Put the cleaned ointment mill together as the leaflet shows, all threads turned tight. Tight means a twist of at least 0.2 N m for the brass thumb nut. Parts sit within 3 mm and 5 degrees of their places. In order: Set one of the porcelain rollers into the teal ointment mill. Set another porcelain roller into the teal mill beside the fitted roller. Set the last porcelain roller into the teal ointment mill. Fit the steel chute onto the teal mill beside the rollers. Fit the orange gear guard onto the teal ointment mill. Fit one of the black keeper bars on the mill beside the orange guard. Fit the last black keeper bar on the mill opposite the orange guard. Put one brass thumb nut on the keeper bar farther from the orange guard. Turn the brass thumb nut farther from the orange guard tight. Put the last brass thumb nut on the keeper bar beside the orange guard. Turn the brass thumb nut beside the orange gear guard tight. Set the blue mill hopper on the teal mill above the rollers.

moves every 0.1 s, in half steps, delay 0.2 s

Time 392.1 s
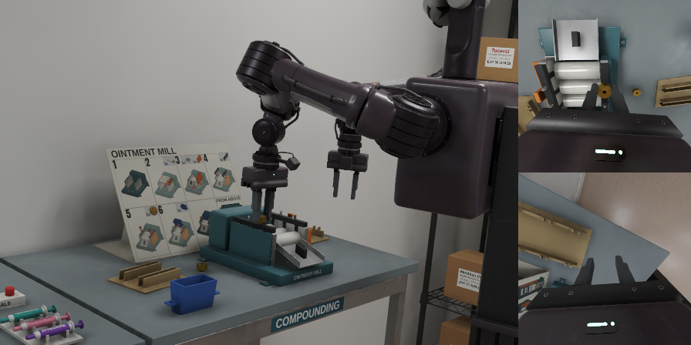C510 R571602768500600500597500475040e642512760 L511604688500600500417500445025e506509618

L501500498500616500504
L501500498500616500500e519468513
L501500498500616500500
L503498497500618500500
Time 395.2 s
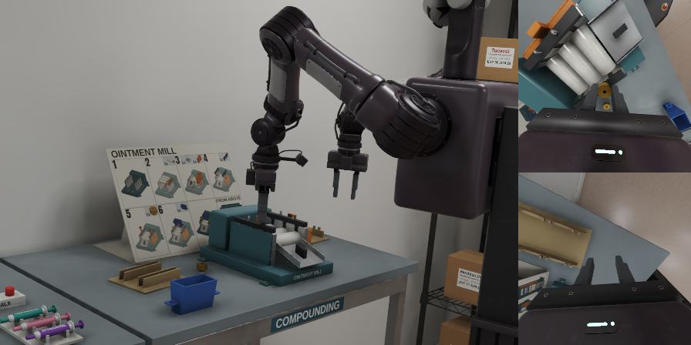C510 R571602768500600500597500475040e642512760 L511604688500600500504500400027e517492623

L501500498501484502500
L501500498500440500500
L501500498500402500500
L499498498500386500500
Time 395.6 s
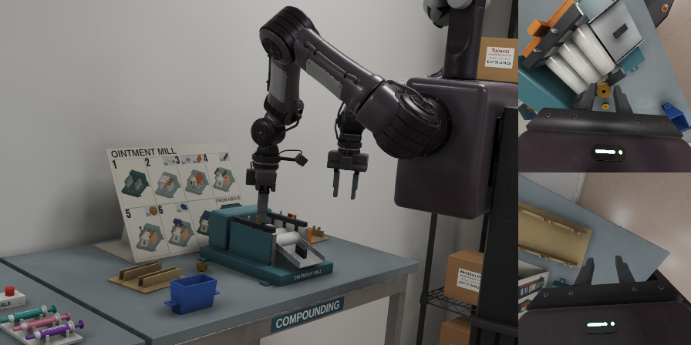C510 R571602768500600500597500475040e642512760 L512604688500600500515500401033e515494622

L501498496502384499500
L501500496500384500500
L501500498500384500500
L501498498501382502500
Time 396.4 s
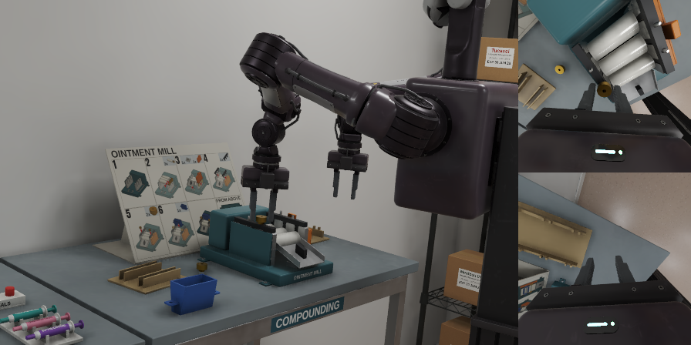C510 R571602768500600500597500475040e642512760 L511604688500600500594500534033e507508618

L501498498500384500500e499506504
L501500498500384500500e504496505
L501498498501384502500
L501498498500384500500e502502506
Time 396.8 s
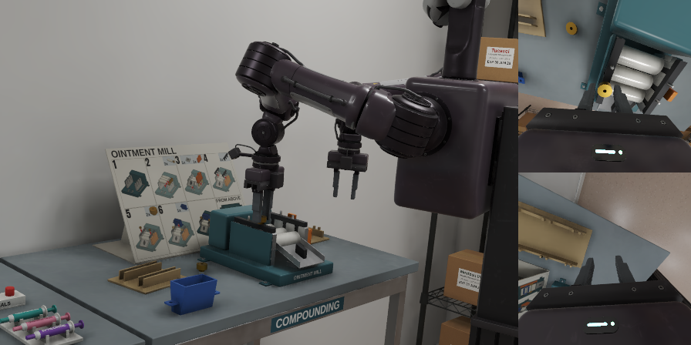C510 R571602768500600500597500475040e642512760 L511604688500600500533500594033e506509618

L501500496500384500500e501500504
L501498496500384500500e502500506
L501500496500382500500e499506504
L501498498500382500500e501502504
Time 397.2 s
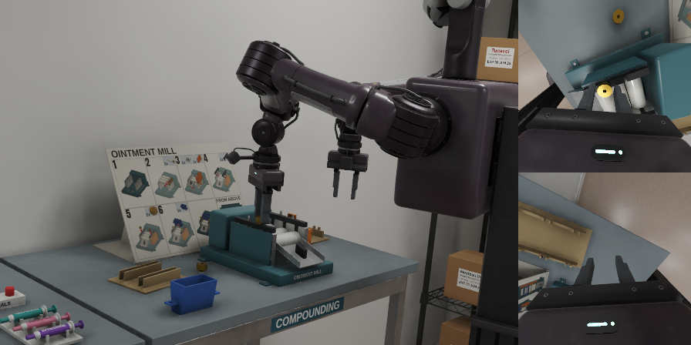C510 R571602768500600500597500475040e642512760 L511604688500600500447500585033e506510618

L501498498500384500500e504496505
L501498498500384500500e501502504
L501500496500384500500e498506501
L501500496500384500500e498506501
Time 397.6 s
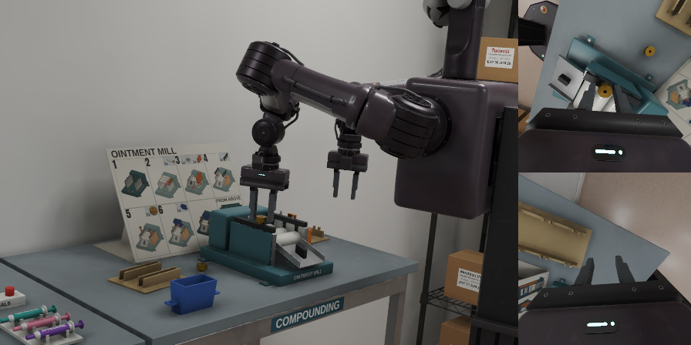C510 R571602768500600500597500475040e642512760 L511604688500600500401500511033e506510618

L501498498500398500500
L501498498500442500500
hold
hold
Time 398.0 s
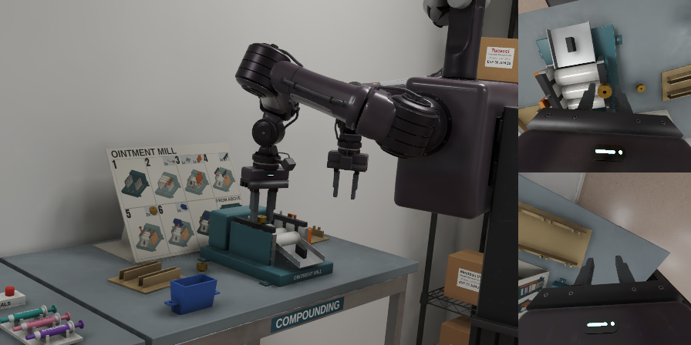C510 R571602768500600500597500475040e642512760 L511604688500600500422500438033e505512618

L501498498502502499485
hold
L501500496500500500500
hold
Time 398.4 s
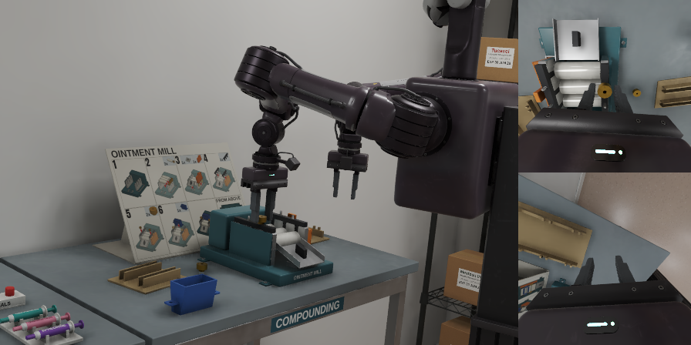C510 R571602768500600500597500475040e642512760 L511604688500600500423500436033e505512617

hold
hold
L501500498500502500492
L501500498500536500500e507488508
L501500498500584500500
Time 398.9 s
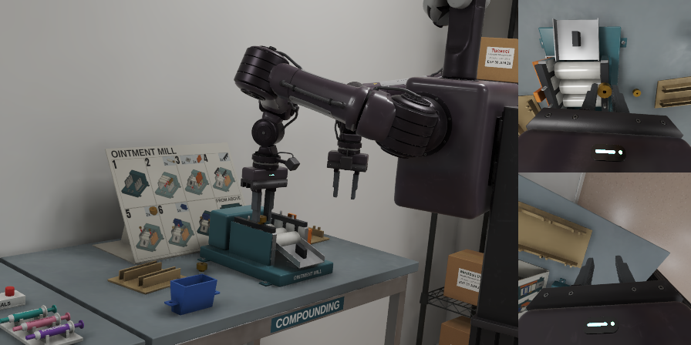C510 R571602768500600500597500475040e642512760 L511604688500600500423500436025e505512617

L501500498501610502500
L501500498500616500500e514472510
L501500498500616500500
L501500498500616500500e516472512
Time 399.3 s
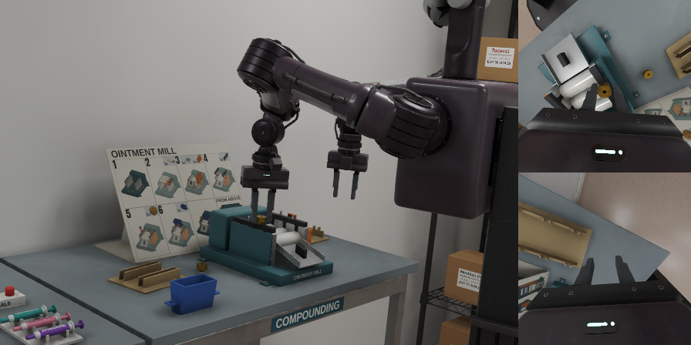C510 R571602768500600500597500476040e642512760 L511604688500600500400500506025e508506619

L503500497500616500500
L503500497500616500500e519472513
L503500497500616500500
L503500497500616500500
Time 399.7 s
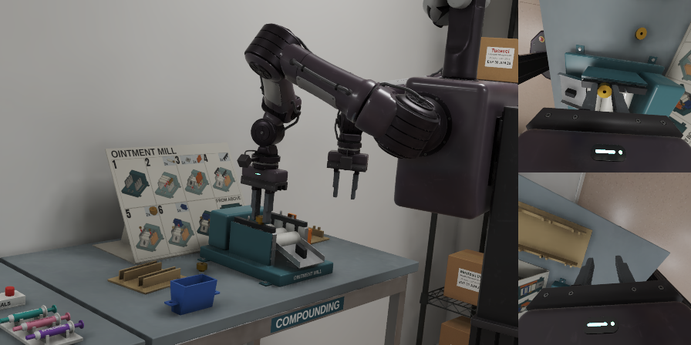C510 R571602768500600500597500475040e642512760 L511604688500600500442500581025e511499621

L503500497500616500500
L503500495500616500504e511490507
L503500495500618500500e504500505
L503500495500618500500e499506504
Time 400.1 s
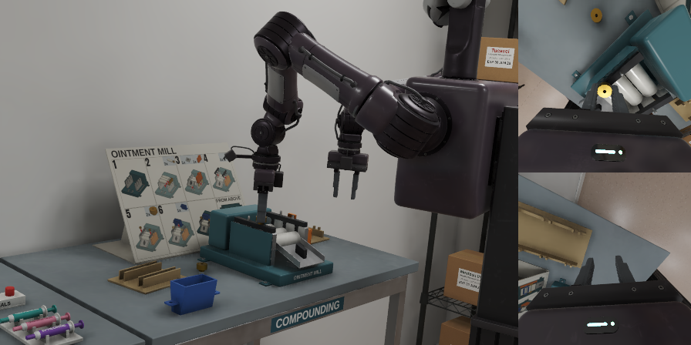C510 R571602768500600500597500475040e642512760 L511604688500600500527500596024e515495622

L503500495500616500500e499504504
L503500495500616500500e502502506
L503500495500616500500e500504506
L503500495500616500500e497506505
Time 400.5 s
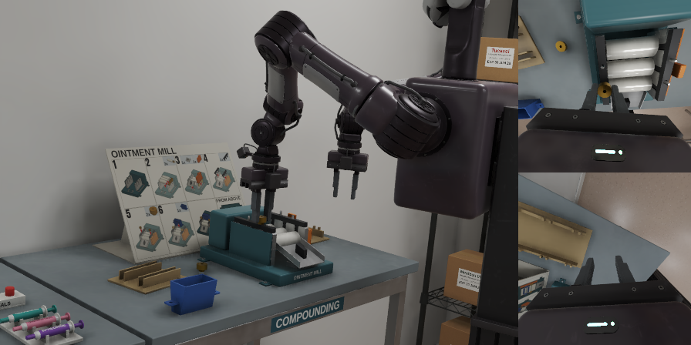C510 R571602768500600500597500475040e642512760 L511604688500600500592500539024e515494622

L503500495500616500500e497508505
L503500495500616500500e500506506
L503500495500616500500e499506504
L503500495500616500500e499506504
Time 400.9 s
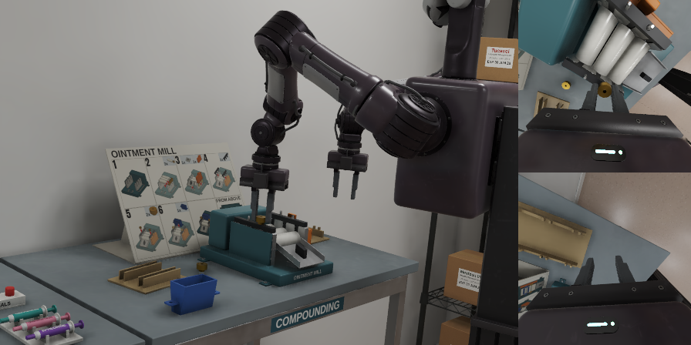C510 R571602768500600500597500475040e642512760 L511604688500600500588500453024e515495622

L503500495500616500500e504500507
L503500495500614500500
L503500495500582500500
L503500495500534500500
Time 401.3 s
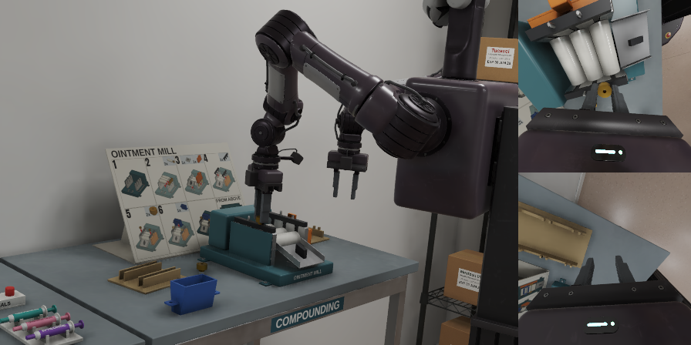C510 R571602768500600500597500475040e642512760 L511604688500600500519500402024e516493623

hold
L503500495500500500500
L501498496
hold
hold
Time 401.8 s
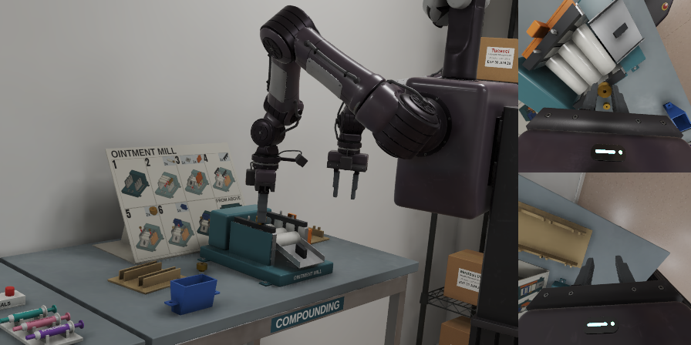C510 R571602768500600500597500475040e642512760 L511604688500600500503500400024e517492623

hold
hold
L501498496500500500500
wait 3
L501498496500500500510
L501498496500500500509
hold
hold
L501498498500480500500
L502500499500434500500e477532494
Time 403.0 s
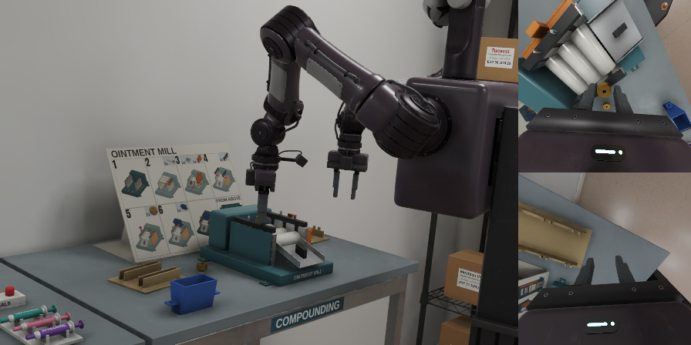C510 R571602768500600500597500475040e642512760 L511604688500600500503500400034e517492623

L501500498500398500500
L499500496500386500500
L501498498501384502500
L503498497501382502500
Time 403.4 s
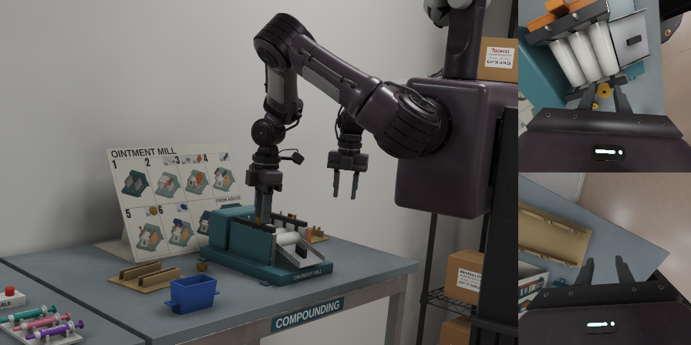C510 R571602768500600500597500475040e642512760 L511604688500600500556500417033e512499621

L501500498500384500500
L501500496500384500500
L501500496500384500500e489526499
L499500498502384499500
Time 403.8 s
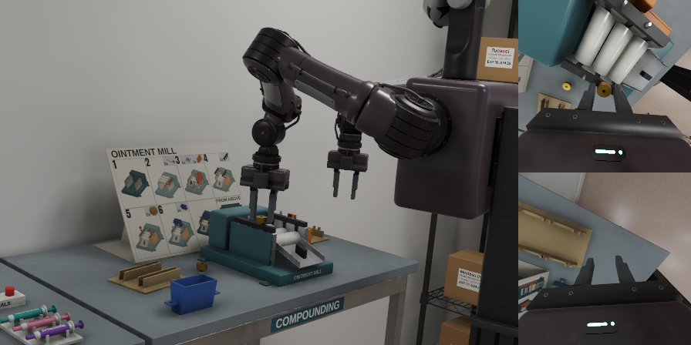C510 R571602768500600500597500475040e642512760 L511604688500600500600500492033e508506619

L501498498502384499500
L503498495500384500500e497516503
L501498496498384501500e505496509
L501498498500384500500e502500508
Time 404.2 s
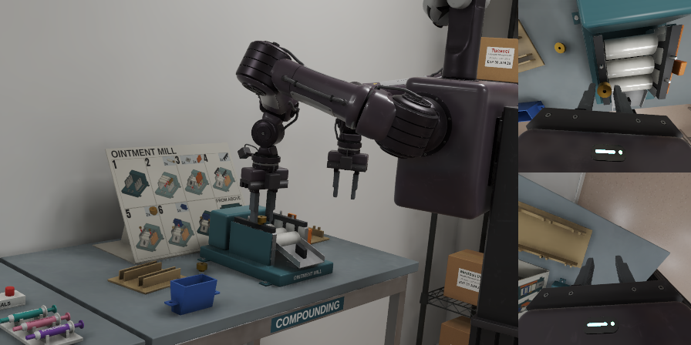C510 R571602768500600500597500475040e642512760 L511604688500600500569499573033e506511618

L501500498500384500500e502500506
L501500496500384500500e502502506
L501498498500384500500e504496505
L501500496500384500500
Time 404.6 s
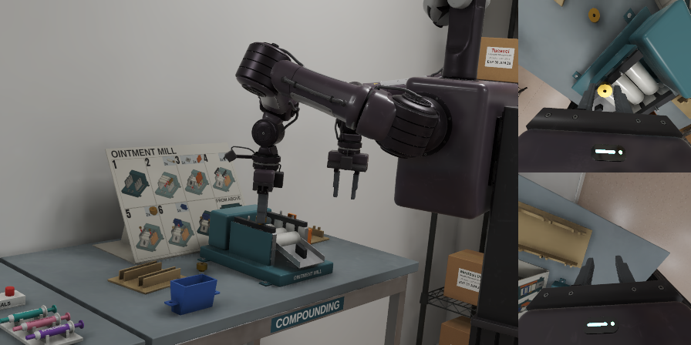C510 R571602768500600500597500475040e642512760 L511604688500600500487500599033e506510618

L501498496500384500500e499506502
L501498496500384500500e504496505
L501498498500384500500e505496509
L501500498500384500500e502502508
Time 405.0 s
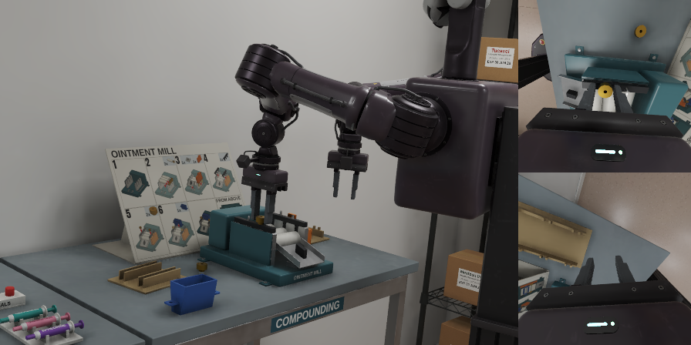C510 R571602768500600500597500475040e642512760 L511604688500600500414500552033e506510618

L501498498500382500500e499506504
L501500496500382500500e497514503
L499500496500402500500e501500504
L501498498502448499500
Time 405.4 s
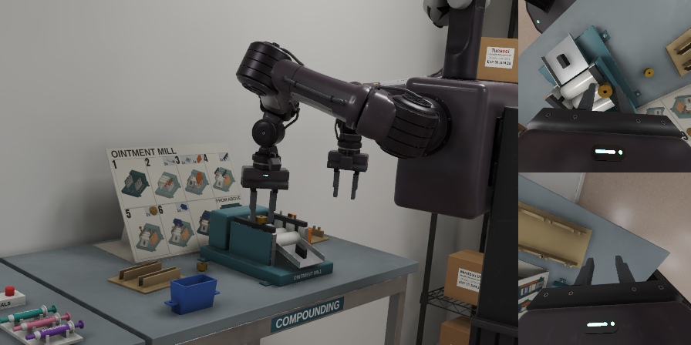C510 R571602768500600500597500475040e642512760 L511604688500600500406500465033e506511618

hold
hold
hold
L499500498500500500485
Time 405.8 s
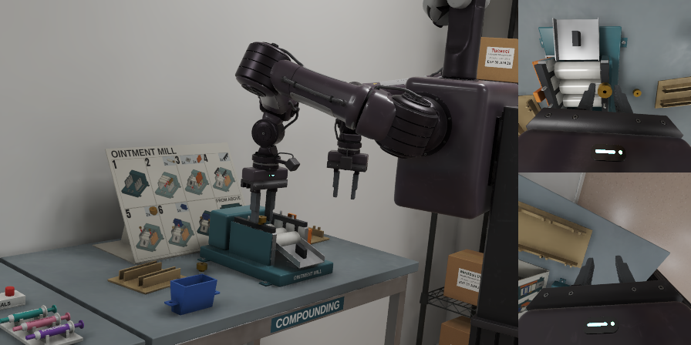C510 R571602768500600500597500475040e642512760 L511604688500600500424500436033e506510618

hold
L501498496
hold
hold
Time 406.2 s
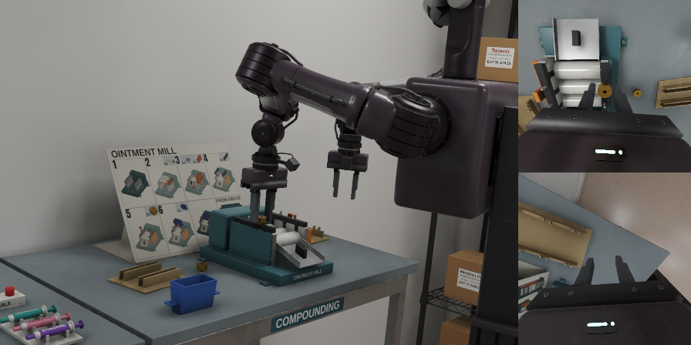C510 R571602768500600500597500475040e642512760 L511604688500600500424500436029e506510618

hold
L501498498500518500500
L501498498500560500493
L501498498500594500500e514474512
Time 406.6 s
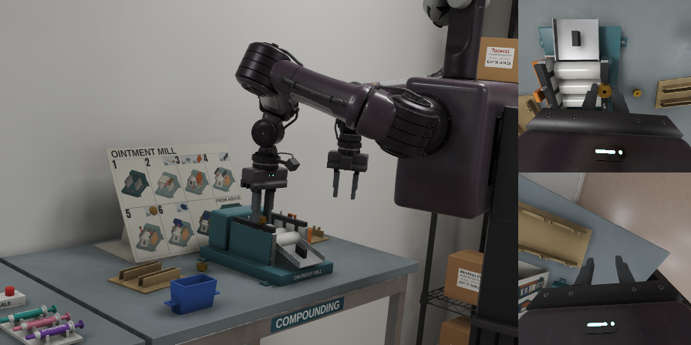C510 R571602768500600500597500475040e642512760 L511604688500600500420500440025e506510618

L501498498501604502500
L501498498501606502500
L501498498500608500500e516474512
L503498497500608500500
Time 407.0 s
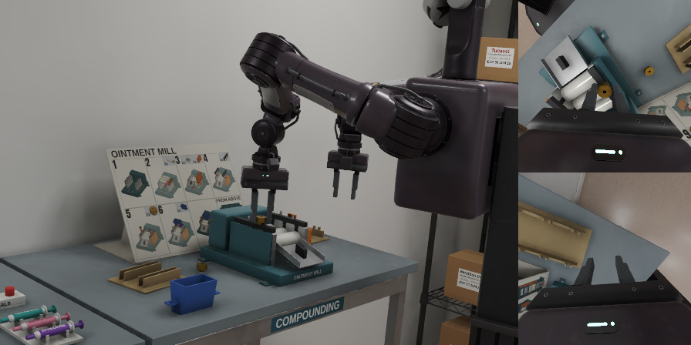C510 R571602768500600500597500475040e642512760 L511604688500600500401500511025e508504619

L503498497500606500500
L503498497500606500500e519474513
L503498497500606500500
L503498497500606500500e509490510
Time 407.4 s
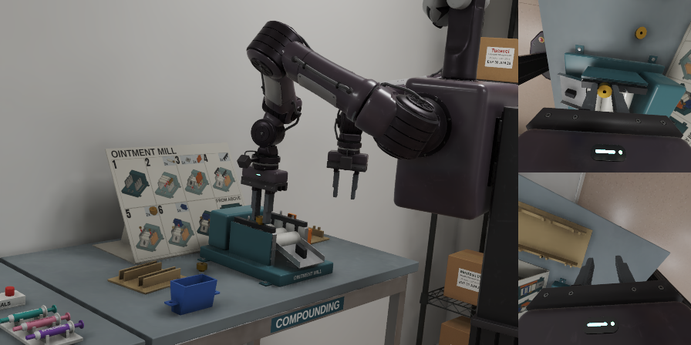C510 R571602768500600500597500475040e642512760 L511604688500600500441500580025e512498621

L503498497500608500500e499506502
L503498495500608500500
L501498496500606500500e501502504
L501498496500606500500e497508503
